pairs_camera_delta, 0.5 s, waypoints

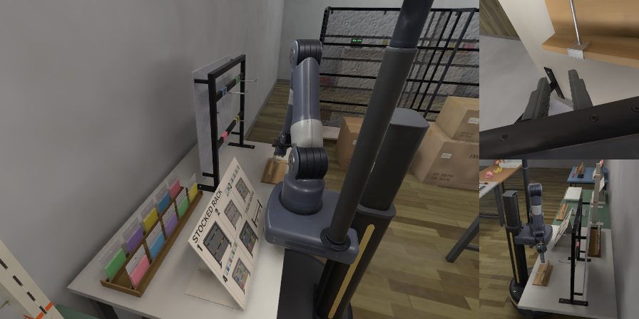R 196 -52 1231, -10 21 97, -21 95 -23, 28. Base. Camera 749, 1 -85 -53

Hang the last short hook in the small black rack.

position x=+25 y=+58 z=+10 rotation rx=+1.2 ry=-0.4 rz=-0.5 | base forward=+0 left=+0 turn_left=+0.0
